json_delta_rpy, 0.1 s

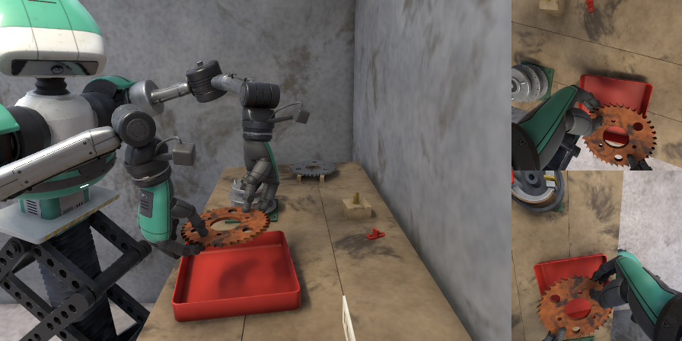R 519 -174 955, 28 69 -67, -24 -62 -74, 6, tips 15 39 123, 24 61 125, 6 59 126, -10 43 56, -22 41 51. L 565 -56 958, -27 -69 -67, -25 -62 74, 6, tips 16 -43 123, 24 -64 125, 7 -64 125, -10 -43 56, -22 -42 51. Base. Camera 809 -643 1249, -34 89 -32, 94 33 -7

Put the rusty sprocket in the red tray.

{"right": {"position": {"x": 0.3, "y": 0.8, "z": -13.3}, "rotation": {"roll": -0.2, "pitch": 0.4, "yaw": 0.2}, "grip": 0.00}, "left": {"position": {"x": 1.2, "y": 0.0, "z": -13.1}, "grip": 0.00}}
